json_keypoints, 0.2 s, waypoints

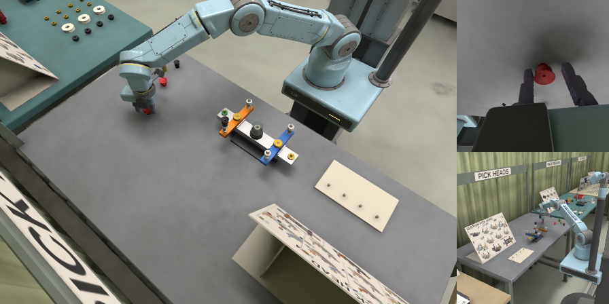R 641 -349 21, -1 0 -100, 50 -87 0, 42. Base. Camera 951 228 775, -40 -31 -86, -63 78 1
{"arm": {"points": [642.0, -348.0, 140.8, 625.6, -321.6, 20.8, 656.5, -375.6, 20.8]}, "base": [0.0, 0.0, 0.000]}

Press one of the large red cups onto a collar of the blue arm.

{"arm": {"points": [641.6, -348.4, 139.9, 630.6, -331.3, 19.9, 651.1, -367.1, 20.0]}, "base": [0.0, -0.6, 0.000]}
